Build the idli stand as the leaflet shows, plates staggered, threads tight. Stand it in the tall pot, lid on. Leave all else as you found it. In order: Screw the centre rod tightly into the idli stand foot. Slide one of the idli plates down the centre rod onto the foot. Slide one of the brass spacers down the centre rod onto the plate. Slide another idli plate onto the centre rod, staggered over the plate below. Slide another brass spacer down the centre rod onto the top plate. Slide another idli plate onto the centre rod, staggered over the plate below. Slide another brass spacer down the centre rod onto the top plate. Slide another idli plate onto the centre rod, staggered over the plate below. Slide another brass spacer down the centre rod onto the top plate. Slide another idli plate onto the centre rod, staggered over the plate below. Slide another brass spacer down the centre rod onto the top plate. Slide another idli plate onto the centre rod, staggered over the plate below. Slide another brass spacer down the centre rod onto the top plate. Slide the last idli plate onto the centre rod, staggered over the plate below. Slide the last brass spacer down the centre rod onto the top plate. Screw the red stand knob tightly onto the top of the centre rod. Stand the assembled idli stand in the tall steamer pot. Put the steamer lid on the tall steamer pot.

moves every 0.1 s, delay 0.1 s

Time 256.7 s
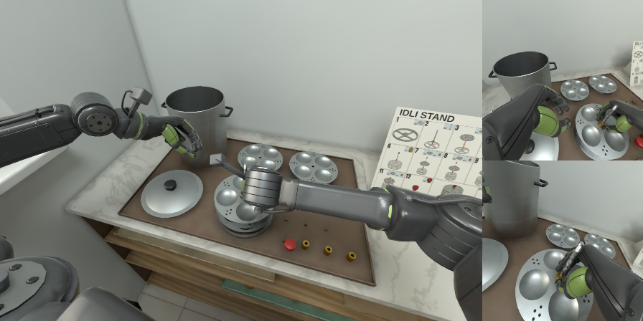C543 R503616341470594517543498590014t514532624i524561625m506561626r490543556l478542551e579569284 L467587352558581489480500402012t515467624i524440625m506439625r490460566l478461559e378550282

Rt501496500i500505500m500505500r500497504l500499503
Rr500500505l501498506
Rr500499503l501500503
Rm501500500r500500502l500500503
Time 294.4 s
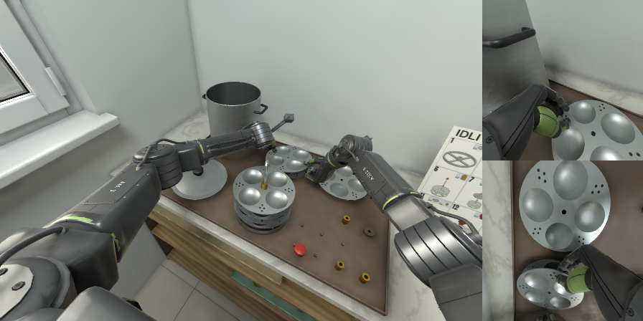C543 R562633385451542576523591465000t515543624i522553624m507553626r491540560l479539555e576580281 L529631405547587518536500407011t515466624i524440625m506440625r490460566l478461559e453580328

Rr499501497l500501498
hold
R501498496
Rr500501499l500501499
hold
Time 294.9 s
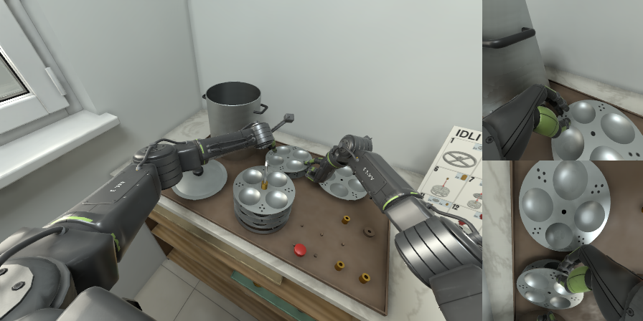C543 R562632385451542576523591465000t515543624i522553624m507553626r490541557l479540552e576581281 L529631405547587518536500407011t515466624i524440625m506440625r490460566l478461559e453580328

hold
Rm497480488r500501499l500501499 L500491492
R499497497500500501500 L498483484500501500500
R500493496503500503500 L490476476500504500500e475491503
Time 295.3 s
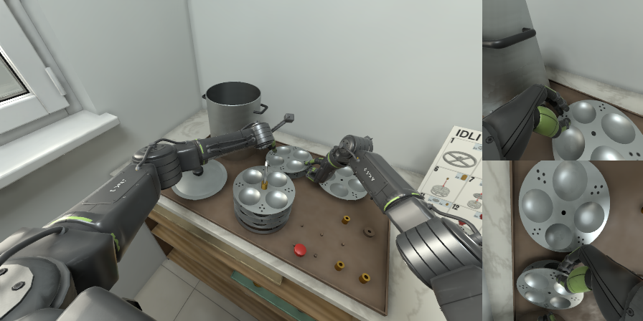C543 R562633384451542576523591465000t515543624i522553624m507553625r490542557l478541551e576581281 L529630404547587518536500407011t515466624i524440625m506440625r490460566l478461559e452580328

R501489495507500505500 L480473469500508500500e460488501
R502482494512500508500 L470471463500513500500e447487496
R502473494517500511500 L463470459499517500500
R501468496518500512500 L460470457499518501500
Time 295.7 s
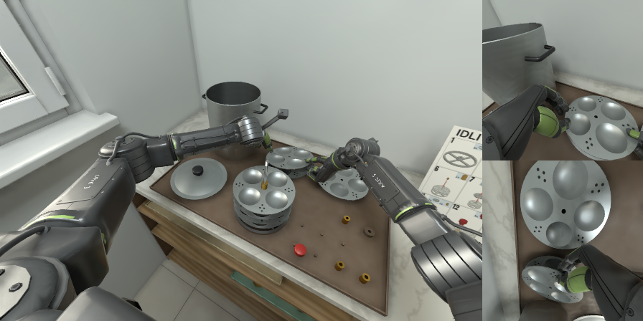C543 R562627384448531580517595474000t515542624i522553624m507552625r490542556l478542551e584585275 L521618392549586513525501403011t515466624i524440625m506440625r490460566l478461559e434575328

R499465500517500511500 L459469456499518501500
R498467498514501509500 L460469457499518500500
R499470492511502507500 L460470458499518500500
R502471478507502504500 L463471460499517500500
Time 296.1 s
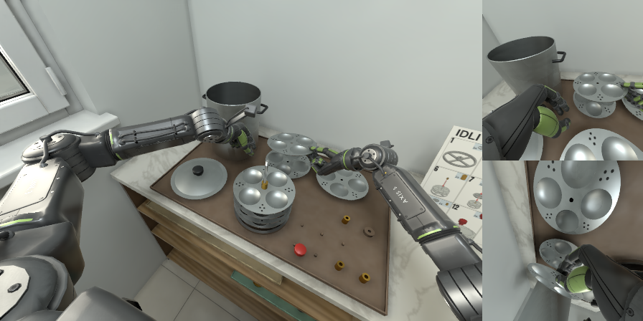C543 R562613384446502584501600498000t516542624i522553624m507552625r490542556l478542551e592592268 L504605373550587500499500400011t515466624i524440625m506440625r490460566l478461559e409568319

R506473464503503502500 L466472462500516500500
R508474456501503501500 L471475466500515500500
R507473453500503501500t504536480i498484493r500501500 L475478471499513500500
R507473453500504501500 L479482477499510500500
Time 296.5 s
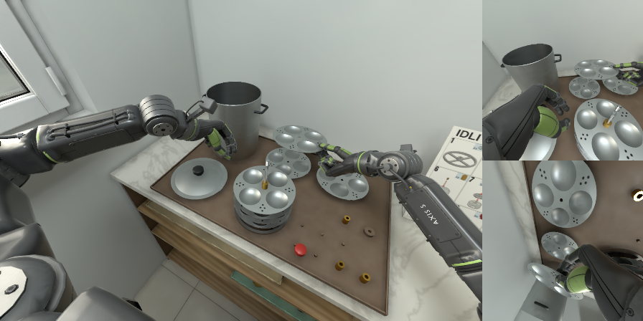C543 R565600370450495586498600504000t516542624i522553624m507552625r490542556l478542551e604594256 L489593357548587488476501403011t515466624i524440625m506440625r490460566l478461559e391560305

R507473455500504500500 L483487482499508500500
R507474456500503500500t504537479i495489495m497481488 L489490488500506500500
R507475458500503500500 L493493492500504500500
R506479463500503500500 L497496495
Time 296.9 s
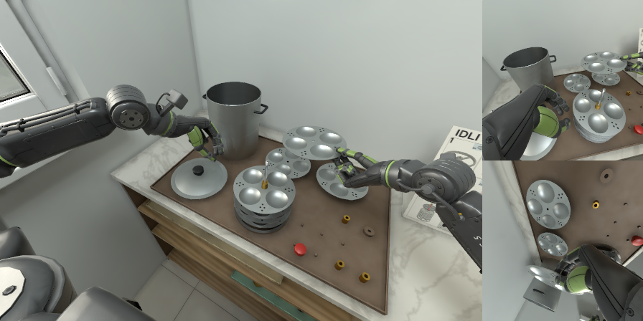C543 R568589351455495589498600504000t515541624i525551624m507552625r490543556l478542551e615592242 L481587349546587482464500407011t515466624i524440625m506440625r490460566l478461559e385557297

R505481468500503501500i496486493m498482489
R504484474500502501500
R504487479501501500500
R503490484501501500500i498485492
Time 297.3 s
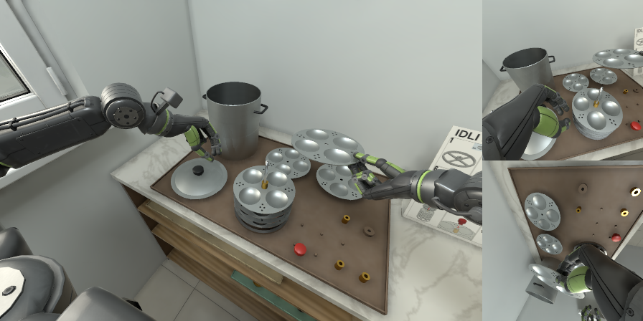C543 R570581337459495591498600504000t514541624i522552624m506552625r490543556l478542551e620589233 L480587349546587481462500407011t515466624i524440625m506440625r490460566l478461559e384556296

R502494489
R501497494i500483492
Ri502482491m499483490
hold
